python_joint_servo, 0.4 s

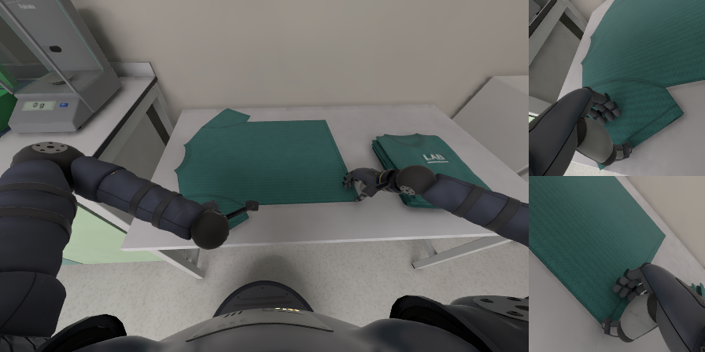R joints 22 80 -43 120 52 -45 32, 460 -338 16, 0 0 -100, 97 26 0, 44, tips 15 17 124, 21 77 125, 4 76 125, -12 78 122, -27 80 109. L joints 83 30 -117 138 40 -104 140, 363 130 16, 0 0 -100, -89 -46 0, 45, tips 15 -17 125, 21 -77 125, 4 -77 125, -12 -77 122, -27 -80 109. Torso joints 564. Base. Head -3 52. Camera 126 -4 549, 62 -3 -78, -5 -100 0
right.servo_j([0.387, 1.388, -0.742, 2.088, 0.910, -0.779, 0.561])
right.gripper.move(0.044)
right.move_thumb(0.015, 0.017, 0.124)
right.move_index(0.021, 0.077, 0.125)
right.move_middle(0.004, 0.076, 0.125)
right.move_ring(-0.012, 0.078, 0.122)
right.move_little(-0.027, 0.080, 0.109)
left.servo_j([1.454, 0.527, -2.039, 2.402, 0.696, -1.810, 2.450])
left.gripper.move(0.045)
left.move_thumb(0.015, -0.017, 0.125)
left.move_index(0.021, -0.077, 0.125)
left.move_middle(0.004, -0.077, 0.125)
left.move_ring(-0.012, -0.077, 0.122)
left.move_little(-0.027, -0.080, 0.109)
torso.move(0.564)
base.move(0.000, 0.000, 0.000)
head.move(-0.051, 0.900)

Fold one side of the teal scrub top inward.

right.servo_j([0.385, 1.382, -0.744, 2.082, 0.905, -0.778, 0.559])
right.gripper.move(0.041)
right.move_thumb(0.015, 0.021, 0.125)
right.move_index(0.021, 0.074, 0.126)
right.move_middle(0.004, 0.073, 0.126)
right.move_ring(-0.012, 0.074, 0.122)
right.move_little(-0.027, 0.076, 0.109)
left.servo_j([1.449, 0.529, -2.044, 2.396, 0.689, -1.805, 2.448])
left.gripper.move(0.040)
left.move_thumb(0.015, -0.022, 0.124)
left.move_index(0.021, -0.074, 0.126)
left.move_middle(0.004, -0.073, 0.126)
left.move_ring(-0.012, -0.073, 0.122)
left.move_little(-0.027, -0.075, 0.109)
head.move(-0.052, 0.900)
